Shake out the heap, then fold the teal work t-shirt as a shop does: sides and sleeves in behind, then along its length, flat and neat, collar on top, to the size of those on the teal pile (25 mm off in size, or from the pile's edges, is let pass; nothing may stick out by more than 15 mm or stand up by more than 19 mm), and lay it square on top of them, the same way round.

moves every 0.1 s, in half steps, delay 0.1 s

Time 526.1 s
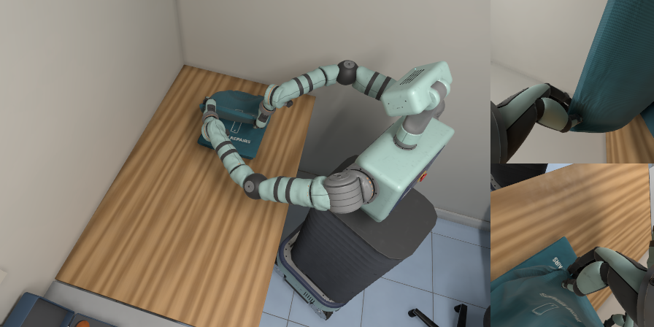C556 R532771491483571568469562428003t512531604i518547605m503548605e611716504 L476771507461569561487562422002t514466603i519451605m503452606e529755402

R501550501499500499500e495574511 L501550501e503564508
R501548501e495568511 L501546501e500558506
R504540499e495558511 L503538500e494552500
R504530499501500501500e495552514 L506526497e489548497
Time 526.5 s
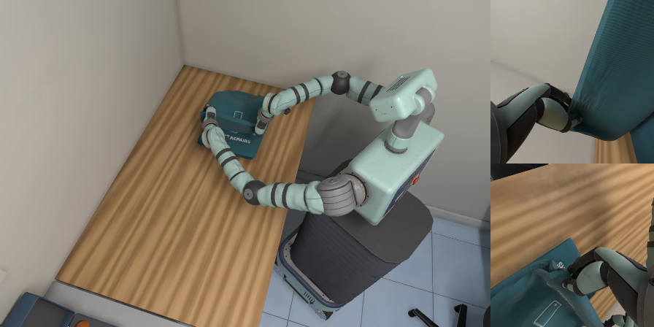C556 R532782491484572567469561427003t512531604i518547605m503548605e611727506 L476782508462570561488561422002t514466603i519451605m503452606e529766402

R504520499e493546516 L506518497e484544493
R504506499501500501500e495530511 L504504499501500501500e484530496
R504496499 L504492499
hold
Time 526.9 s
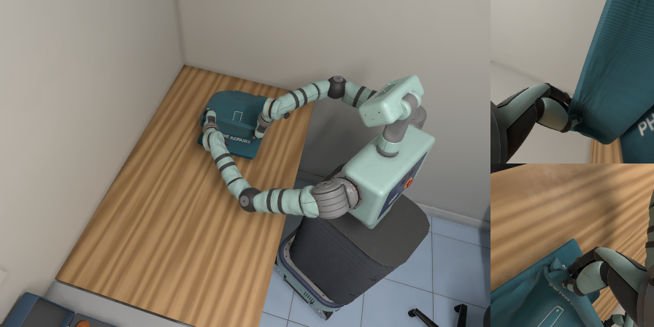C556 R532786491483571568469562428003t512531604i518547605m503548605e609737510 L476786508461569561487562422002t514466603i519451605m503452606e525776400

hold
hold
L503498500
R500502497 L501500496
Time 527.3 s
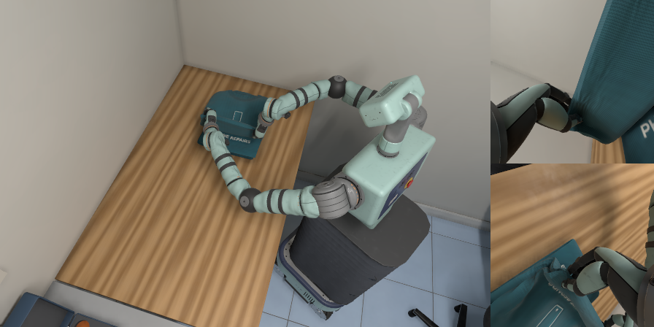C556 R532785491483571568469562428003t512531604i518547605m503548605e610736510 L476785507461569561487562422002t514466603i519451605m503452606e525775400

R498506487 L498506487
R497508480501502499500 L497508480501500499500
R497510477 L497506477
R497510477501502499500 L498508479501502499500
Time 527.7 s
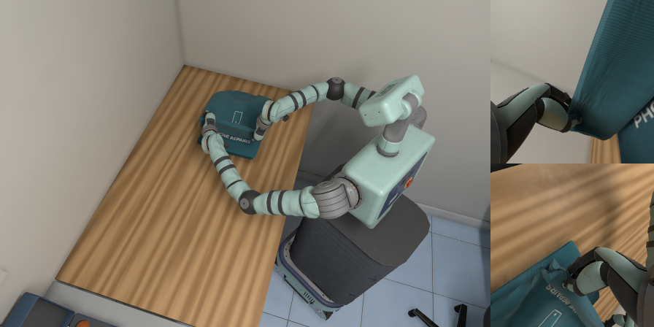C556 R531788487484571569469562428003t512531604i518547605m503548605e607737507 L475788504462569562488562423002t514466603i519451605m503452606e526777397

R497510480 L497510480
R497510480 L497510480
R497512480500500497500 L498510479501500499500
R497512480 L500510480
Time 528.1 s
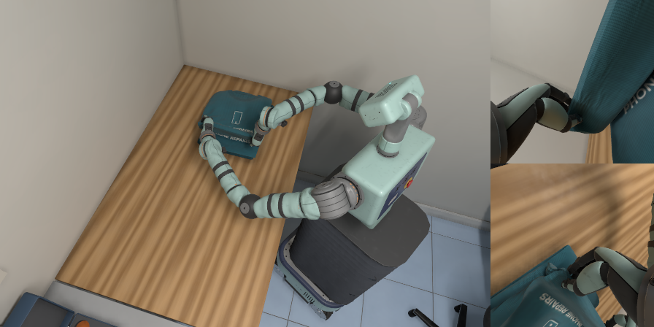C556 R529791483486571569469563429003t512531604i518547605m503548605e605739503 L473791499463569562488563423002t514466603i519451605m503452606e526779394

R497512480501502499500 L497510480501502499500
R498512482 L497512480
R498512482 L498512482501500499500
R500508483500500500500 L500506486
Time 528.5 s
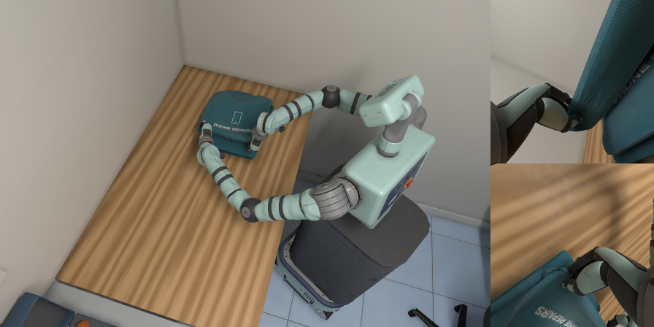C556 R528794479487571569469564429003t512531604i518547605m503548605e602740498 L472794495464569563488564424002t514466603i519451605m503452606e527781392

L501502493
hold
hold
R503498500
hold
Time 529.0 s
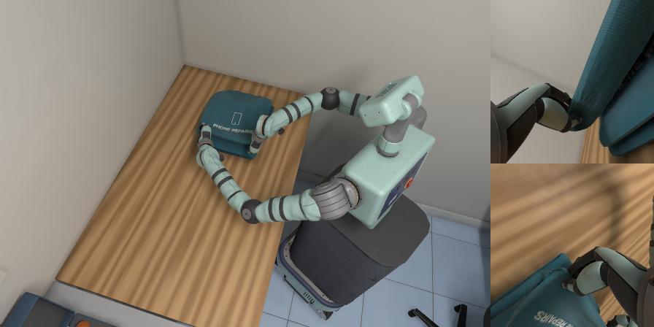C556 R528795478487571570469564429003t512531604i518547605m503548605e602741498 L472795494464569563488564424002t514466603i519451605m503452606e528781391

hold
L501496499
hold
hold
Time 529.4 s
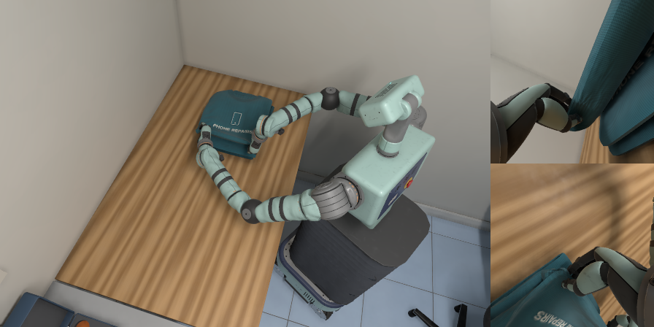C556 R528795478487571570469564429003t512531604i518547605m503548605e602741498 L472795494464569563488564424002t514466603i519451605m503452606e528781391

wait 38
R503506491501502499500 L503504491501502499500
R500514483501504496500 L501512484503504497500
R500516480501504496500 L500514480503504497500
R500518480501502496500 L500514480
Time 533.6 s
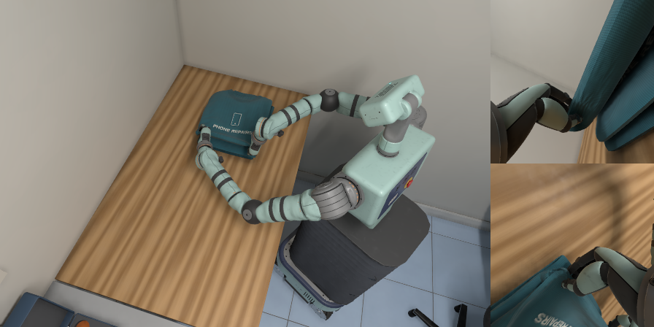C556 R527797475490571570469565430003t512531604i518547605m503548605e600742494 L471797492467568565487565425002t514466603i519451605m503452606e529783391

R501516484 L500512486500502497500
R503510489501502499500 L501508490501502496500
R501510490501502499500 L503506491
R501508490e491498483 L503508491501500499500
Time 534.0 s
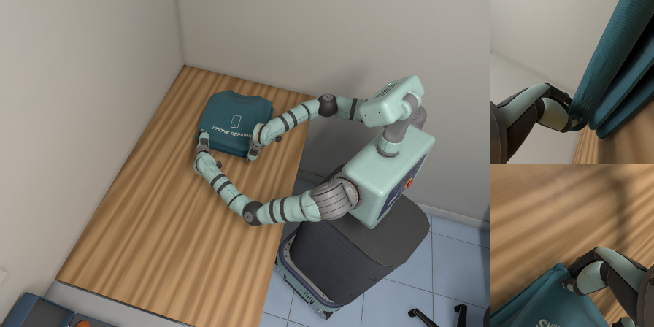C556 R527801472493570571470566432003t512531604i518547605m503548605e599744489 L471800489469568566488566426002t514466603i519451605m503452606e530784390

R501504493501500499500t505532483 L501504496
R503500497 Lt503471484
hold
hold
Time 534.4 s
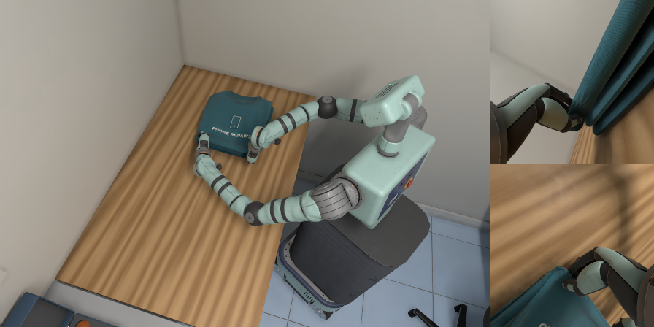C556 R527802472494569572470567432004t512531604i518547605m503548605e598743488 L471802489470568567488567426002t514466603i519451605m503452606e530784391

hold
Rt504528487i498483492m501491496 Lt502476488i497518492m501509495
Rt502514495i499492497m500496498e499494499 Lt500490496i498509496m500504497
Rt501500500i499502500m500502500 L503496497t498503500i498500499m500498499
R501496499t500498500i499504500e499492496 Lt497505501i496498500m500498500
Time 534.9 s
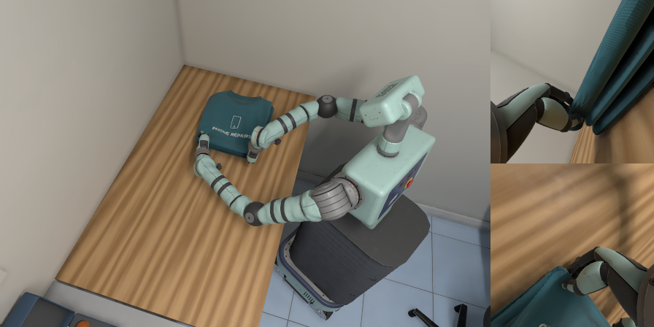C556 R527802471494569572470567432005t512530604i519547605m504549605e598742488 L471802488470568567488567426004t515467604i520451605m504451605e530784391

Rt501498500i499505501m500502500e499492496 Lt498505501m500498500
Lt499505500i498498500m500497500
Rt501497499i500506500m500503499 L503496500t499505500i499496500m500497500
Rt501497499i500506500m500503499e499494499
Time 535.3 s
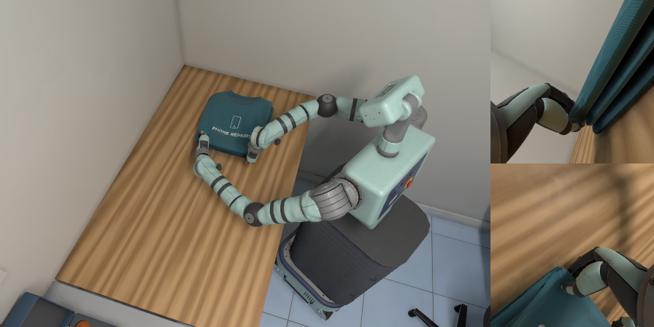C556 R526802471494570572470567432012t512527605i517551605m504552605e598740488 L471802488470568566488567426014t512475604i517448605m503448605e530784390

Rm500502500 Lt500501500i501498500
Rt501497500i500506500m500502500 Lt500501500i501498500m500498500
Ri500506500m500502500 Lm500498500
R504496499t500497501i500506500m500503500e499494496 L503494497t500501500m500498500
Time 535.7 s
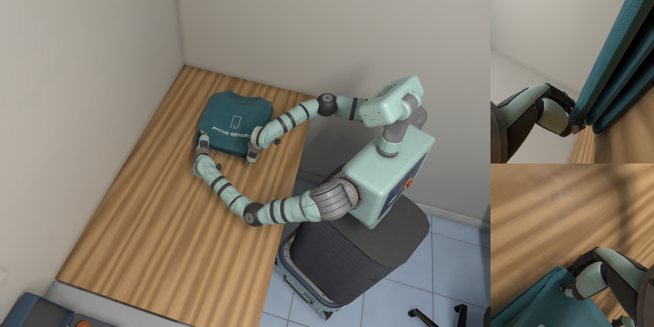C556 R526802471494570572470567432020t513523604i517558605m504555605e597739488 L471802488470568566488567426019t512476604i518445605m504445605e530784390

Rm500503500e497492494 Lt500503500i500497500m500496500
Rt500498500i500499500
Rt500499500
Rt500498500i500499500m500502500
Rt500497500i500501500m500503500 Lt501503500i500497500m500497500
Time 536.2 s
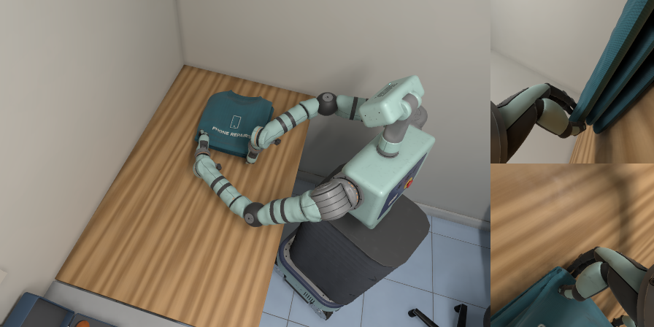C556 R527802471494570572470567432026t513520604i517559605m503559605e597738488 L471802488470568566488567426025t512479604i518442605m504441605e530784390

hold
Lm500498500
R503496497t500498500i500502500m500502500 Lt500502500m500499500
Rt500497500i500503500m500503500 Lt500503500i500497500m500498500
L503496497
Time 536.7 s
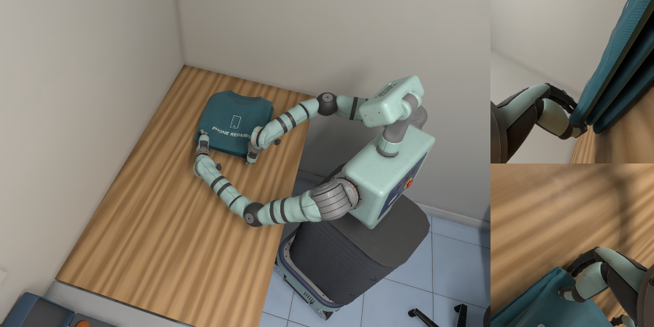C556 R526802471494570572470567432032t513517604i517562605m503562605e597738487 L471802488470568566488567426031t513483604i518439605m503439605e530784390

Lm500498500
hold
R503494494497500500500 L501492493
R500490486494500503500 L500490486
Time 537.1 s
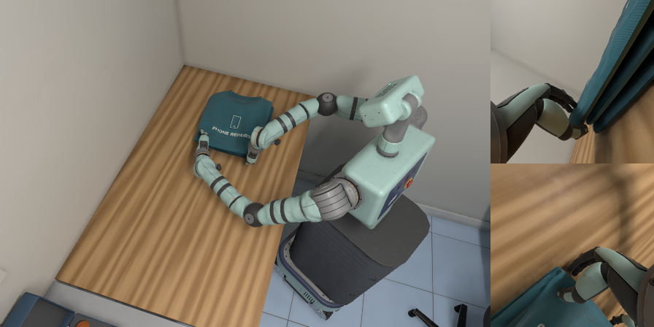C556 R526802470494570571471567431035t513516604i517563605m503563605e597738487 L470801487470568566488567426035t513484604i518437605m503437605e530784389

R498488482494500503500 L500488480
R498488482494500503500 L498488479
R500488480494500503500 L497488480
R500488480494500503500e496490490 L498488482500502500500
